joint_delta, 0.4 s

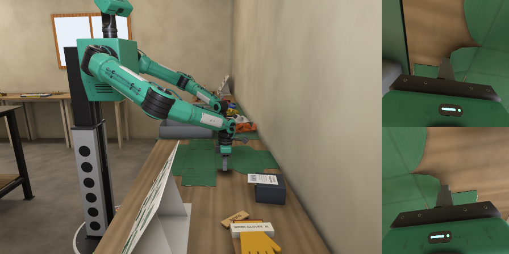R joints 65 36 -94 76 73 -69 45, 634 -245 47, 0 -2 -100, -1 -100 2, 0. L joints 62 31 -88 76 68 -73 49, 633 191 46, 0 2 -100, 0 -100 -2, 0. Torso joints 764. Base. Camera 557 -1353 569, -7 96 -28, 100 7 -2

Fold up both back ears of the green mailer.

R519513498525516492504500 L511513510528510485504500 T499 B500500500
